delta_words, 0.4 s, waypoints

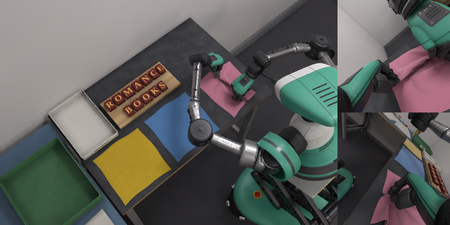R 283 1505 801, 0 100 -1, -77 -1 -64, 0, tips 13 42 121, 25 50 126, 5 54 122, -10 43 56, -22 42 51. L 171 1480 930, 0 100 0, -78 0 -63, 0, tips 14 -50 121, 25 -48 125, 5 -54 126, -10 -41 61, -21 -40 55. Base. Camera 1520, -3 90 44, 100 4 0

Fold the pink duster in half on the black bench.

R down 3 away 1 tipaway 0t505525487i493480490m500491496r500500500l501500500 L right 4 down 3 tipright 1 open 37t499531503i503475503m500480501r500501505l500500502 B500500500
